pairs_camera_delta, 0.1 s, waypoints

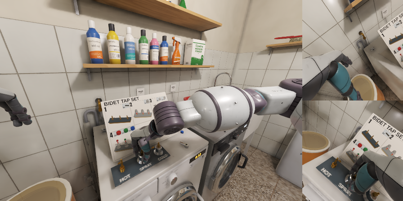R -43 244 449, 0 95 30, -67 -23 71, 22, tips 20 33 153, 30 76 155, 6 76 155. L -400 88 278, 0 95 31, 42 28 -86, 119, tips 22 14 152, 30 -130 154, 6 -130 154. Base. Head -25 18. Camera 433, 0 -95 -32

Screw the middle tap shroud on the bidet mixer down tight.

R: position x=-1 y=+2 z=+1 rotation rx=+0.1 ry=+32.0 rz=+9.7 grip=-14 thumb thumb_x=+5 thumb_y=+23 thumb_z=-6 index index_x=-1 index_y=-14 index_z=-5 middle middle_x=+0 middle_y=-8 middle_z=-3 | L: position x=-1 y=+0 z=+0 rotation rx=+0.0 ry=+0.0 rz=-0.1
